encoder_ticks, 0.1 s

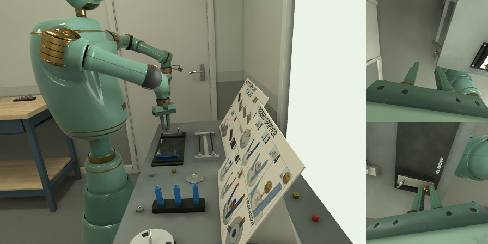R joints 68 -14 -109 74 -136 86 -47, 304 134 58, 0 0 -100, -89 -46 0, 15. L joints 55 90 -75 123 101 -84 59, 301 422 172, 0 0 -100, 0 -100 0, 40. Torso joints 462. Base. Camera 478 -1079 508, -6 94 -33, 100 4 -8
2824,1890,811,2895,505,3028,1514,15,2673,3071,1190,3446,3199,1092,2723,40,462,0,0,2048

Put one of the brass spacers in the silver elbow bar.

2815,1889,807,2884,502,3020,1513,0,2674,3071,1190,3446,3199,1091,2723,40,462,0,0,2048
